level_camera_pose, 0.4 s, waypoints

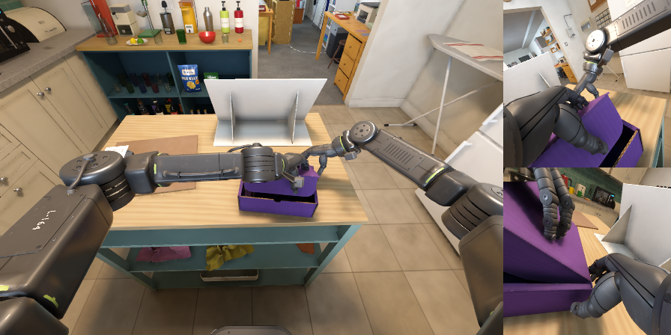R 190 499 449, -26 94 -24, -79 -7 61, 47, tips 13 9 104, 18 69 106, 3 70 105, -11 70 102, -23 72 92. L 136 429 357, 39 92 1, -47 21 -86, 69, tips 14 1 105, 18 -79 106, 3 -82 105, -11 -82 102, -23 -79 90. Base. Head 0 47. Camera 1415, 0 73 68, 100 0 0
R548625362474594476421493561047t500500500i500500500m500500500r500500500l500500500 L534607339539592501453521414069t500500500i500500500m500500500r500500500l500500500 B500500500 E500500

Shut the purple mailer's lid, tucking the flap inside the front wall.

R548625362474594476421493560047i500499500 L534608339539592503453523415054t497495500i500503501m500501500r500502500l500500501
